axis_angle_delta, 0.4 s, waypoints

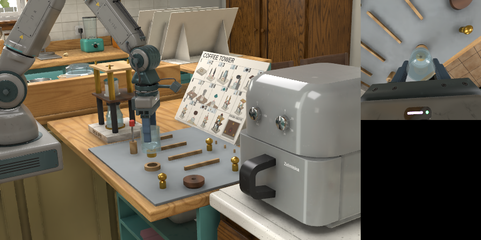R 396 -267 1004, 0 0 -100, -62 -78 0, 57. Base. Camera -154 -1482 1422, 46 85 -27, 87 -48 -5

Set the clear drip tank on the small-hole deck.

position: 1.5 10.7 10.4; rotation: -0.01 -0.01 1.00 16.3; gripper: 4.7
base: 0.0 0.0 0.0
